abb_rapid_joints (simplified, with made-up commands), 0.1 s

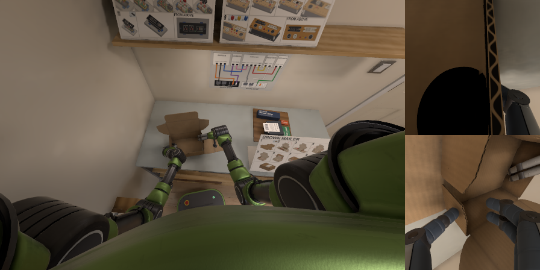R joints -6 -1 86 0 -63 -84, 530 -89 80, 28 67 -69, -24 75 62, 40, tips 0 -29 145, 12 28 147, -12 28 147. L joints -25 -2 72 -61 -67 -26, 532 149 26, 67 0 -74, 3 100 3, 4, tips 0 8 143, 12 -13 146, -12 -13 146. Torso joints 758. Base. Camera 94 -13 965, 46 -8 -88, -18 -98 0
T_ROB_R: MoveAbsJ [-5.6,-0.7,85.8,-0.3,-63.1,-84.3], v10, fine, tool0;
T_ROB_R: g_MoveTo 39.6;
T_ROB_R: Set_thumb [0.0,-28.9,145.4];
T_ROB_R: Set_index [11.5,27.7,146.8];
T_ROB_R: Set_middle [-11.5,27.8,146.7];
T_ROB_L: MoveAbsJ [-25.3,-2.3,71.8,-61.4,-66.9,-26.3], v10, fine, tool0;
T_ROB_L: g_MoveTo 3.6;
T_ROB_L: Set_thumb [0.0,8.0,142.9];
T_ROB_L: Set_index [11.5,-12.9,145.5];
T_ROB_L: Set_middle [-11.5,-12.5,146.2];
Set_torso [758.3];
Set_base [0.0,0.0,0.0];

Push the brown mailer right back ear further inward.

T_ROB_R: MoveAbsJ [-11.7,1.1,83.7,-2.8,-63.0,-77.4], v300, fine, tool0;
T_ROB_R: g_MoveTo 39.9;
T_ROB_R: Set_thumb [0.0,-29.1,145.4];
T_ROB_R: Set_index [11.5,27.4,146.7];
T_ROB_R: Set_middle [-11.5,27.5,146.8];
T_ROB_L: MoveAbsJ [-25.6,-2.0,69.9,-62.6,-66.6,-24.1], v80, fine, tool0;
T_ROB_L: g_MoveTo 0.0;
T_ROB_L: Set_thumb [0.0,-8.2,134.3];
T_ROB_L: Set_index [11.5,3.3,139.0];
T_ROB_L: Set_middle [-11.5,4.3,138.9];
Set_base [0.0,-0.2,0.0];
